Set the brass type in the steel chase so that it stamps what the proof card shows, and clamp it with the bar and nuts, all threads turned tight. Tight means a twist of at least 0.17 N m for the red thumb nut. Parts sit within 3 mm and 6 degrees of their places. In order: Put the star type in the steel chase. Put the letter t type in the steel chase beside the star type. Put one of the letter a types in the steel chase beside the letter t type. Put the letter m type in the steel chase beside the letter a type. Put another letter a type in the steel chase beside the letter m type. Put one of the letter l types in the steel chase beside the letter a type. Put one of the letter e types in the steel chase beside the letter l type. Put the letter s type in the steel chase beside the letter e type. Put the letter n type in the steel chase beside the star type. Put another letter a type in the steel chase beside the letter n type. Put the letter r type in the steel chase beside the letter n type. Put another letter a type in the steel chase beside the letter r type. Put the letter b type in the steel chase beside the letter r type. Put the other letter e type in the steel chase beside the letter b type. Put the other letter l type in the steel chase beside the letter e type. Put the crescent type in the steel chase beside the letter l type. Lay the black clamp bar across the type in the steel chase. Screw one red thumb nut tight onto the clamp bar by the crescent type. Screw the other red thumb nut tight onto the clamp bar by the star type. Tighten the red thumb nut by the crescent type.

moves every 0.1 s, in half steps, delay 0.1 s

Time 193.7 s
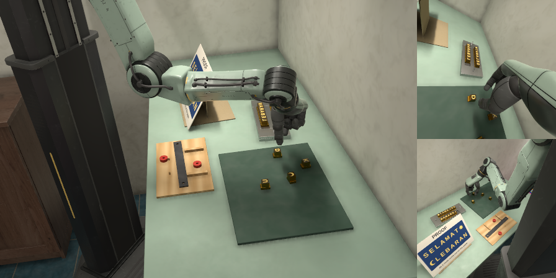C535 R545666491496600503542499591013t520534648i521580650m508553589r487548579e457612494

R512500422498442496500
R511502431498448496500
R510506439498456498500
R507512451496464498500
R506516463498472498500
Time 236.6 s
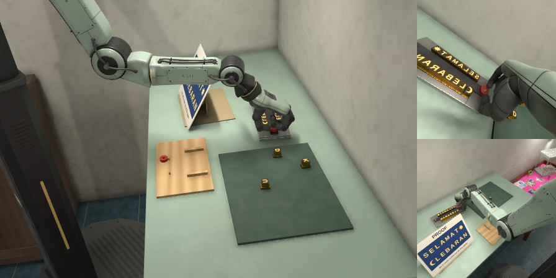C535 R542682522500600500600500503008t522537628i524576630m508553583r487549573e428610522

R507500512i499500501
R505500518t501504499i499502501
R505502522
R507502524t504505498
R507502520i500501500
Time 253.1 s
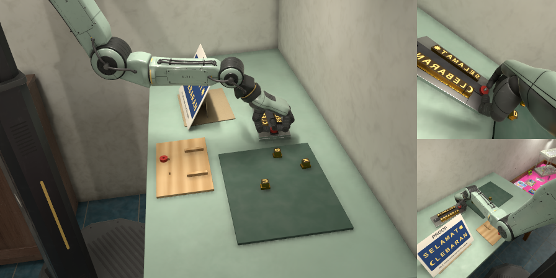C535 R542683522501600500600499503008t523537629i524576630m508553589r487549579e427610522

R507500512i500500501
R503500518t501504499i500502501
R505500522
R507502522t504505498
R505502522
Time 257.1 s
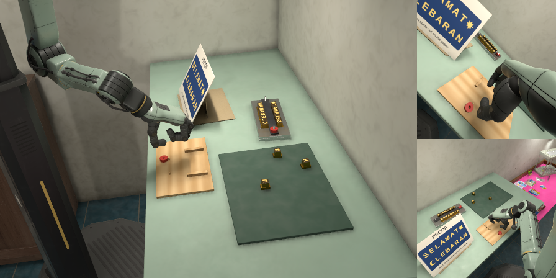C535 R462673499502600500594498535020t522529629i523584630m508553589r487549579e372614543

R478530493
R492524496
R498514500
hold
hold
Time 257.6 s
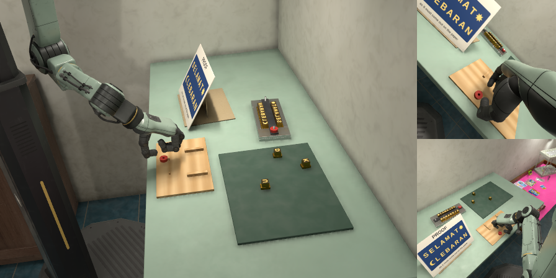C535 R457679497500600500593500537020t522529629i523584630m508553589r487549579e373614545

hold
R498508506
R495518512
R495524512
R496526510
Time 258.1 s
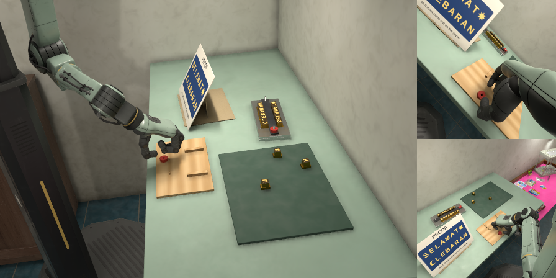C535 R456682499500600500593500537020t522529629i523584630m508553589r487549579e372613545

R498522506
R500516502t500502500i500499500
R500510498t500505500i500495500
R500506498t500508500i501492500
R500502500t500510500i501490500
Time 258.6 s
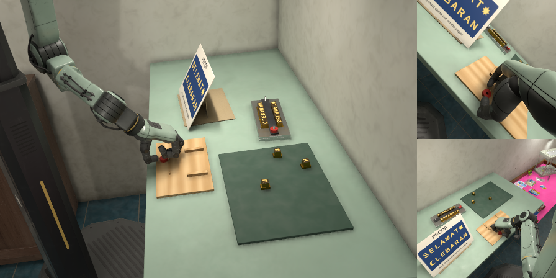C535 R455687499500600500593500537016t522532629i523581630m508553589r487549579e372613546

Rt500499500i500499500
Rt500500499i500499499m500500497r500500498
Rt501503497i501496497m500500496r500500496
Rt501506497i501494497
Ri501495499m500500496r500500497
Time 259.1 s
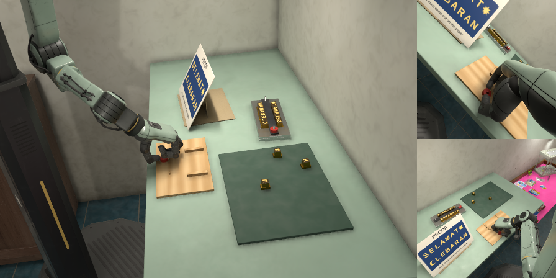C535 R455687500500600500593500537008t522537628i524575629m508553586r487549576e372613546

R500498500t501505499m500500496r500500497
R500486500t501506498i501494498m500500496r500500497
R500468500t501507498m500500496r500501497
R500448500i501494498m500500496r500501497
R504436502r500501497
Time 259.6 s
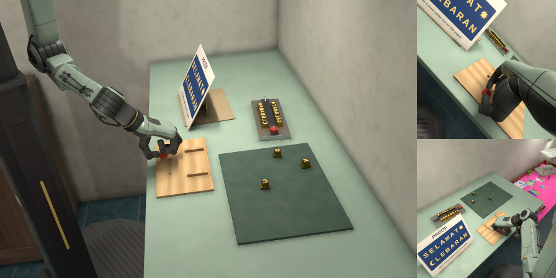C535 R455682500500600500593500537008t523537628i524575630m508553580r487549572e371613546

R531436516500502500500t500507497m500501497r500501497
R559446529
R574464536500504500500
R578482538502504500500i501493497m500500499r500501499
R582490542502504500500
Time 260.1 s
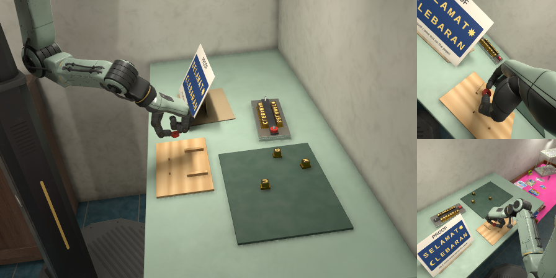C535 R468668506499600499594501535008t522537628i524575630m508554576r487551568e370614540

R588494546500506500500
R592496550500506500500
R596498553500506500500
R599500557502508498500
R601500559502508498500
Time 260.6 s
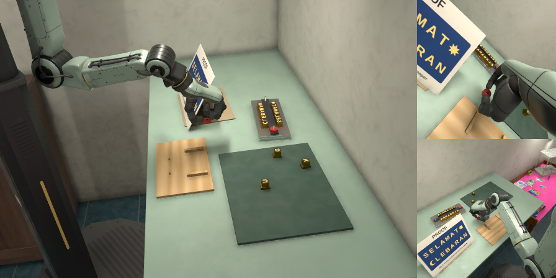C535 R493667520497600499596503529008t522537628i524575630m508554576r487551568e381617527

R597500561500508500500
R597500565500508500500
R595500567500508500500
R593498568500508500500
R591498572500510500500
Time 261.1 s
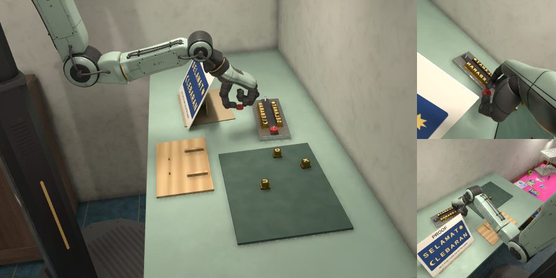C535 R519667538496600499598505522008t522537628i524575630m508554576r487551568e405616525

R584500578500512500500
R576500584500512500500
R564500587500512500500
R550502586500514502500
R530512580500514502500
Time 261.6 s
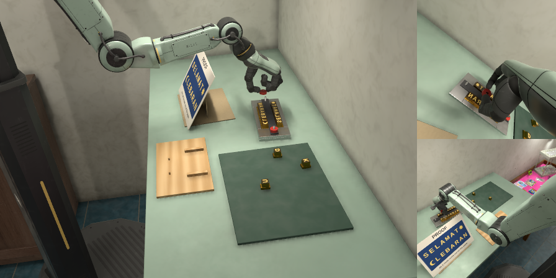C535 R539667561493600499599507510008t522537628i524575630m508554576r487551568e428610533

R513522565500510500500
R502536540502506500500
R499538518502504498500
R498532504
R498522500
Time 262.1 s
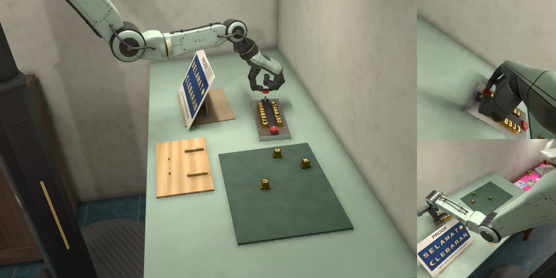C535 R541675574492600500600508503008t522537628i524575630m508554576r487551568e435606540

hold
hold
R500500498
hold
R500500500
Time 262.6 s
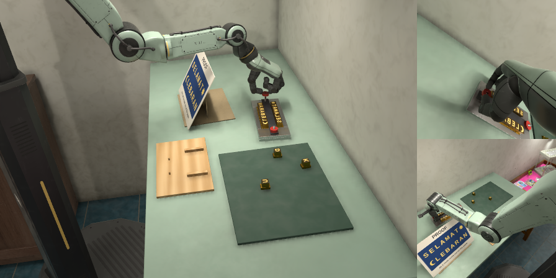C535 R541677573493600500600507503008t522537628i524575630m508554576r487551568e435606540

hold
R500502502
R500504502
R500506500
R502506500
R500506500
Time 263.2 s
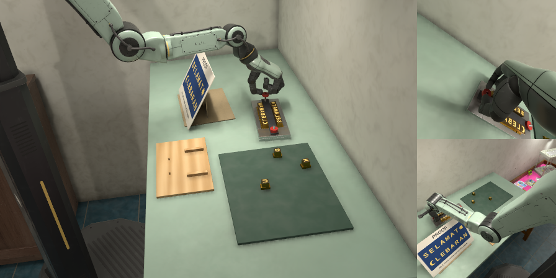C535 R541678574493600500600507503008t522537628i524575630m508554576r487551568e435606540

hold
R498502498
R498500500
hold
R500502502
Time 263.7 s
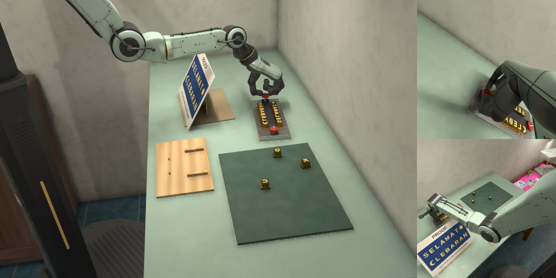C535 R541678574493600500600507503008t522537628i524575630m508554576r487551568e435606540

R502502502
hold
R502502500
R502502498
R500502498
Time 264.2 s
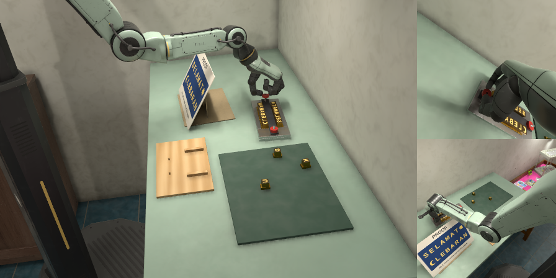C535 R541679574493600500600507503008t522537628i524575630m508554576r487551568e435606540

R500504500
R500508500500500496500
R498508502500500492500
R498508502500500492500
R498510502500500492500
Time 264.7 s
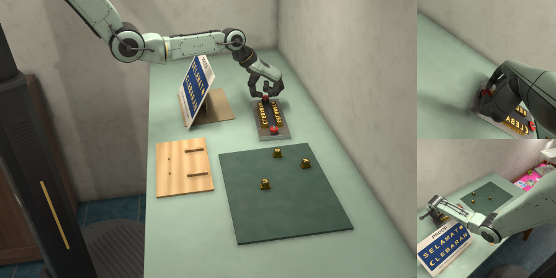C535 R541680574496600500600504503008t522537628i524574630m508554576r487551568e434607540

R498510502498500494500
Rt503508498
R500504500500500498500
hold
hold
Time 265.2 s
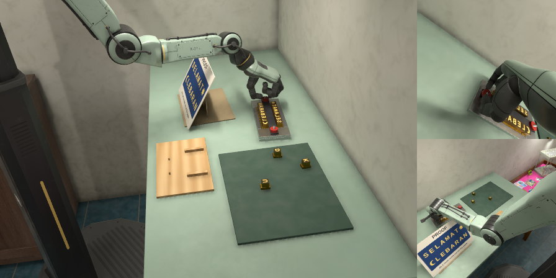C535 R541681573500600500600500503008t522537628i524574630m508554576r487551568e432608539

R509504488t501505499i501495498
R513506479t500501499i500499499
R511506486t499501499i500501500
R508506500
R508506508
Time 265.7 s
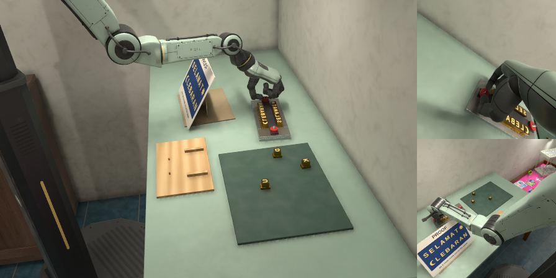C535 R542681572500600500600500503009t525535629i524573630m508554576r487551568e432607539

R509504514t498501500
R509504518t499502500
R507506520
R495506516t502503499
R482502505
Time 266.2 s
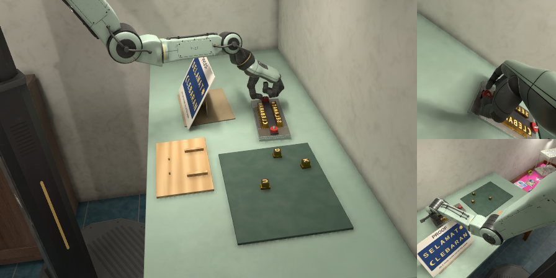C535 R542682575500600500600500503011t520534630i524574630m508554576r487551568e433607540

R482500493
R495498486i500501501m500499506r500498505
R499500478i499499499
R499502476i499497499m500499504
R495502478
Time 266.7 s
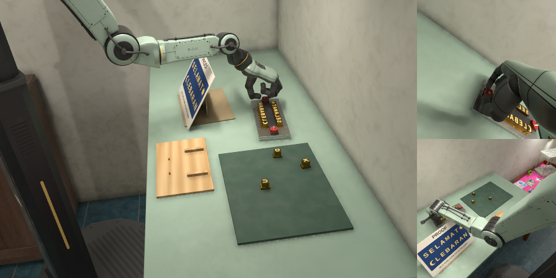C535 R540682574501600500600499503009t522538628i524579632m508553580r487550572e430608539

R495502482i500495498
R509504488i501495498
R522504497i501495498
R518500505
R507498512i500501501m500500501
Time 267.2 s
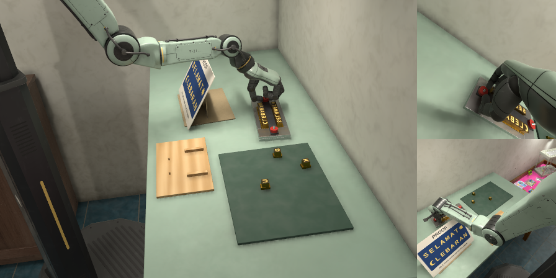C535 R542682570500600500600500503008t522536629i524574630m508552581r487549573e432608538

R503500518
R505500522t503504499i500502501
R507500522t503504498
R507500520t504505498
R495502512t503506498
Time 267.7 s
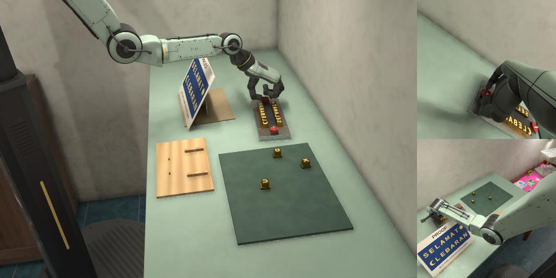C535 R542682574500600500600500503010t521534630i524575631m508552582r487549573e433607540

R482500503t502506498
R482500493
R493498486t499499500m500500503r500500503
R499500480t499497501
R499502478i500496498
